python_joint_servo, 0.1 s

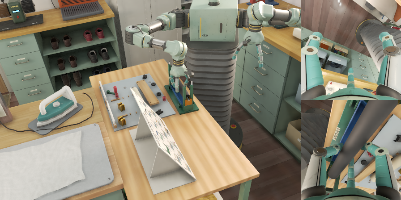R joints 95 38 -98 115 -120 101 -72, 445 -156 978, 0 0 -100, 46 -89 1, 45, tips 0 -29 148, 27 16 147, -27 16 147. L joints 109 47 -81 117 -115 130 -62, 400 211 1154, 0 0 -100, 0 -100 0, 142, tips 0 82 147, 71 -41 147, -71 -41 147. Torso joints 400. Base. Camera 1751 65 1875, -77 -23 -59, -23 97 -9
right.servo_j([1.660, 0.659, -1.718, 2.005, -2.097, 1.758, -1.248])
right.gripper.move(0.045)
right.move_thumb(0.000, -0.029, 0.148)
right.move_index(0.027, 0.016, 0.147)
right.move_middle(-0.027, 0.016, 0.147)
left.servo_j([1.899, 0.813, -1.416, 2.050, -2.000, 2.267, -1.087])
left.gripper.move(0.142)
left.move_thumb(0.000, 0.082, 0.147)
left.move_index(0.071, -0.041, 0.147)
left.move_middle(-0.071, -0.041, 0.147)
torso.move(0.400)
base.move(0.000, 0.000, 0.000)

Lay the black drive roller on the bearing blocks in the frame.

right.servo_j([1.662, 0.660, -1.717, 2.005, -2.095, 1.759, -1.249])
right.gripper.move(0.031)
right.move_thumb(0.000, -0.025, 0.144)
right.move_index(0.027, 0.013, 0.145)
right.move_middle(-0.027, 0.013, 0.145)
